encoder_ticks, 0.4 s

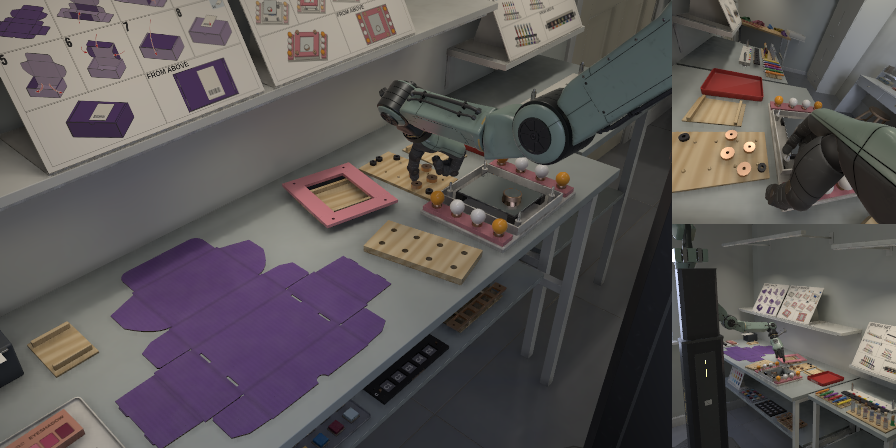R joints 94 35 50 -38 -87 122, -100 -618 885, -10 -27 -96, -89 45 -4, 36, tips 19 18 149, 19 93 150, 8 53 90, -13 48 79. Torso joints 774. Base. Camera 918 174 1623, -56 -61 -57, -73 68 -2
3116,2441,2614,1614,1063,3438,36,19,18,149,19,93,150,8,53,90,-13,48,79,774,0,0,2048

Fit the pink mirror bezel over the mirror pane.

3063,2457,2558,1557,1205,3435,34,19,19,149,20,92,150,8,53,90,-13,48,80,774,0,0,2048
